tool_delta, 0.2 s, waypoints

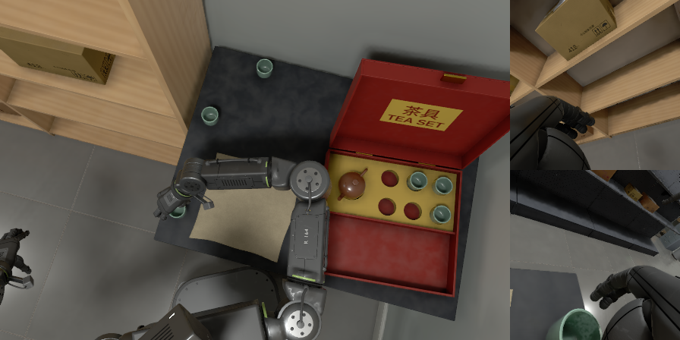R -224 1233 177, 0 100 0, -86 0 -50, 66, tips 12 0 104, 20 78 106, 5 79 105, -8 34 55, -18 33 50. L -588 1134 51, 0 100 0, 21 0 -98, 81, tips 13 10 103, 18 -89 104, 3 -90 105, -11 -90 102, -24 -88 86. Base. Camera 1293, 0 97 23, 100 0 0

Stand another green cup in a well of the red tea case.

R501500522500500500501t500500500i500500500m500500500r500500499l500500500 L500500500500500500500 B500500500
